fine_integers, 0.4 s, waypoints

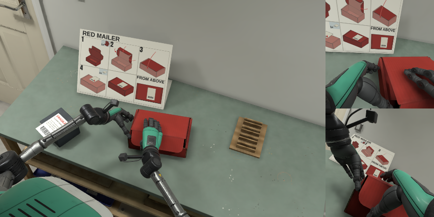R 632 40 85, 49 37 -79, 80 17 58, 96, tips 16 -13 123, 21 106 124, 4 106 125, -13 107 122, -28 103 103. L 657 118 67, 5 -67 -74, -91 -33 25, 96, tips 16 13 123, 21 -106 124, 4 -106 126, -12 -107 122, -28 -104 102. Base. Camera -111 -311 1280, 59 22 -78, 38 -93 3
63170,3972,8472,16798,22505,9276,9600,1571,-1265,12288,2100,10600,12410,379,10604,12543,-1262,10706,12171,-2805,10280,10313,65675,11825,6666,21013,-13296,5702,9600,1618,1281,12279,2098,-10568,12422,445,-10640,12564,-1237,-10708,12178,-2828,-10395,10249,0,0,0

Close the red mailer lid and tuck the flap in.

63546,3949,8615,16803,22477,9280,8663,1333,-712,12475,2095,10612,12422,386,10588,12532,-1257,10703,12174,-2830,10404,10238,65601,11739,5933,21050,-13477,5706,8835,418,681,12279,2123,-10541,12434,450,-10656,12562,-1232,-10706,12181,-2831,-10411,10255,-2,-4,-1
